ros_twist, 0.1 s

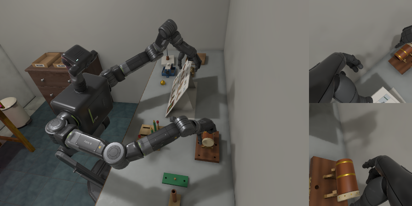R 692 70 139, 30 11 -95, 40 88 23, 72, tips 15 -12 123, 15 106 123, 7 43 74, -10 40 66, -21 39 59. L 541 280 383, 0 0 -100, -100 0 0, 67, tips 15 -5 124, 24 -88 125, 6 -88 125, -10 -40 66, -22 -39 60. Base. Camera 757 -578 925, -35 67 -66, 92 37 -12

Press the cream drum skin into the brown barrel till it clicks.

right_twist: {linear: {x: -0.005, y: 0.029, z: 0.022}, angular: {x: -0.40, y: -0.48, z: 0.40}}
right_gripper: {position: 0.072}
right_thumb: {thumb_x: 0.000, thumb_y: 0.000, thumb_z: 0.000}
right_index: {index_x: 0.000, index_y: 0.000, index_z: 0.000}
right_middle: {middle_x: 0.000, middle_y: 0.000, middle_z: 0.000}
right_ring: {ring_x: 0.000, ring_y: 0.000, ring_z: 0.000}
right_little: {little_x: 0.000, little_y: 0.000, little_z: 0.000}
left_twist: {linear: {x: 0.000, y: 0.000, z: 0.000}, angular: {x: 0.00, y: 0.00, z: 0.00}}
left_gripper: {position: 0.068}
left_thumb: {thumb_x: 0.000, thumb_y: 0.000, thumb_z: 0.000}
left_index: {index_x: 0.000, index_y: 0.000, index_z: 0.000}
left_middle: {middle_x: 0.000, middle_y: 0.000, middle_z: 0.000}
left_ring: {ring_x: 0.000, ring_y: 0.000, ring_z: 0.000}
left_little: {little_x: 0.000, little_y: 0.000, little_z: 0.000}
cmd_vel: {linear: {x: 0.000, y: 0.000}, angular: {z: 0.00}}
